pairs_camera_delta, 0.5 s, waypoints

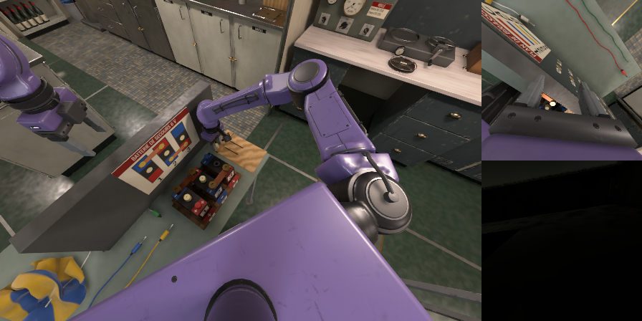R -116 -74 759, 0 47 88, 51 -76 40, 34. L -384 -54 418, 0 47 88, 2 -88 47, 66. Base. Head -27 62. Camera 666, 0 -47 -88

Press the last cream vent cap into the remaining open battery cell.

R: position x=+0 y=-13 z=-28 rotation rx=+0.1 ry=+0.1 rz=+0.4 grip=-25 | L: position x=+0 y=+0 z=+0 rotation rx=+0.1 ry=+0.0 rz=+0.2 | base forward=+0 left=+0 turn_left=+0.0
